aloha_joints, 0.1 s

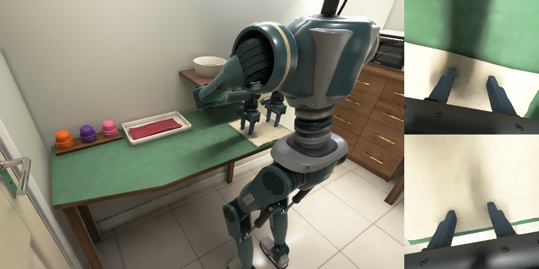R joints 73 54 -123 113 -122 53 -14, 318 -247 756, -1 1 -100, 100 -5 -1, 52. L joints 50 4 -93 86 49 -83 -6, 326 -63 758, 1 1 -100, 100 -4 1, 52. Torso joints 444. Base. Camera -374 671 1374, 70 -46 -55, -54 -84 2
[0.871, 0.062, -1.628, 1.493, 0.863, -1.447, -0.104, 0.47, 1.272, 0.938, -2.141, 1.967, -2.133, 0.931, -0.247, 0.47, 0.444, 0.000, 0.000, 0.000]

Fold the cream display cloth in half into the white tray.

[0.866, 0.060, -1.632, 1.482, 0.858, -1.437, -0.109, 0.47, 1.262, 0.931, -2.141, 1.954, -2.138, 0.923, -0.247, 0.47, 0.444, 0.000, 0.000, 0.000]
